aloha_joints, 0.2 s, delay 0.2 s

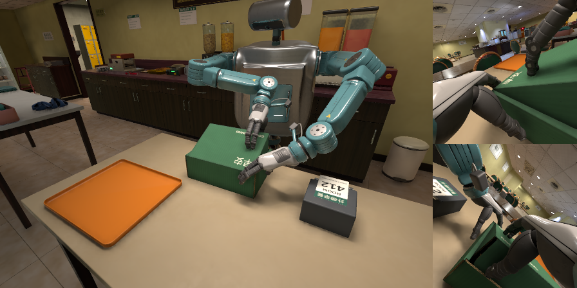R joints 100 8 -101 105 35 -95 107, 533 22 130, 28 -2 -96, 95 -10 28, 80, tips 16 -3 124, 21 92 125, 5 93 125. L joints 108 16 -141 61 28 31 113, 629 47 66, -19 -49 -85, -78 60 -17, 96, tips 15 10 124, 21 -102 125, 4 -105 125. Torso joints 247. Base. Camera 1181 153 458, -82 -35 -45, -38 92 -3
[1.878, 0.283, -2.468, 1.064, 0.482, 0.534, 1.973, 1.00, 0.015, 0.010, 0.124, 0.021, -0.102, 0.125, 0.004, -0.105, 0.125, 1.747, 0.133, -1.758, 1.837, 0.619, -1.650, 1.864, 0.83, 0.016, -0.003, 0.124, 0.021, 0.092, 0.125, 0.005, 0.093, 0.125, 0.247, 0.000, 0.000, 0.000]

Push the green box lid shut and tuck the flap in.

[1.878, 0.285, -2.467, 1.067, 0.481, 0.534, 1.970, 0.98, 0.015, 0.010, 0.124, 0.021, -0.093, 0.127, 0.004, -0.105, 0.125, 1.737, 0.133, -1.759, 1.830, 0.629, -1.647, 1.860, 0.67, 0.016, 0.002, 0.125, 0.021, 0.090, 0.125, 0.004, 0.090, 0.125, 0.247, 0.000, 0.000, 0.000]
